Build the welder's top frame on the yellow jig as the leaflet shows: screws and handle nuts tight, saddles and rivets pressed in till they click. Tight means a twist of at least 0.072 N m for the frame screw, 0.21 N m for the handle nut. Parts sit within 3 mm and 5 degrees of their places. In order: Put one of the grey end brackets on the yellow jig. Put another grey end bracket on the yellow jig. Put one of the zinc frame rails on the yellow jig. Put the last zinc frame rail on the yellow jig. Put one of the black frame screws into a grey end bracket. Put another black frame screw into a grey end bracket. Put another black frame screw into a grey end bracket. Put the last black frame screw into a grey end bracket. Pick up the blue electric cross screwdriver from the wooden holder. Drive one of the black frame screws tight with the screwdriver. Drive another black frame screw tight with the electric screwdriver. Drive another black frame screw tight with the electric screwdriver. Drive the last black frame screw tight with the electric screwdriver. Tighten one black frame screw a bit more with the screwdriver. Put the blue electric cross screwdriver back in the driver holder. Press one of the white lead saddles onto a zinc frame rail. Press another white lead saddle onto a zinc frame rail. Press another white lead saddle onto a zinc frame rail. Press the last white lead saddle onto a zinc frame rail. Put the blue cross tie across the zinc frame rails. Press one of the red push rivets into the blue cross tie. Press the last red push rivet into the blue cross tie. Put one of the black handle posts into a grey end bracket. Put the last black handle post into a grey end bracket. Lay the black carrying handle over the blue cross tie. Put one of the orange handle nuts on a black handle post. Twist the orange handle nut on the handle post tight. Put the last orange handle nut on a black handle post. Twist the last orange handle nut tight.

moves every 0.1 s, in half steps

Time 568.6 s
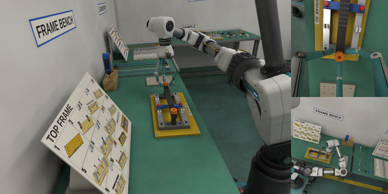C527 R516605492500600500404500530039t500474699i523513700m477513700e575566550

R501498498502372501500
R504496498502392501500
R502498497500416500500
R500500497501450498500
R501498498
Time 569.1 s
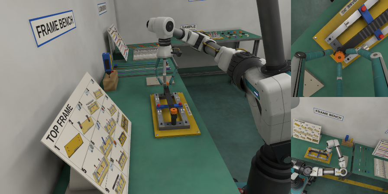C527 R517605492500600500407500463039t500474699i523513700m477513700e575566550

hold
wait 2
Rt500505500i495497500m505497500
Rt500511500i490494500m510494500
Rt500501500i498499500m502499500
Rt500505499i492496498m507496498
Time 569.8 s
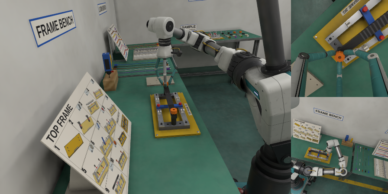C527 R517605492500600501407500463026t500481700i517510700m483509700e575566550

Rt500506498i491495497m508495497
Rm508496498
Rt500504499i494496498m505497499
Rt500505499i492496498m506496498
Rt500506498i491495497m508496497
hold
Rm508495497
Ri490494497
Rm508495497
Ri490494496m509495497
R502498497500508500500t500507498
R502498497500520500500i489494496
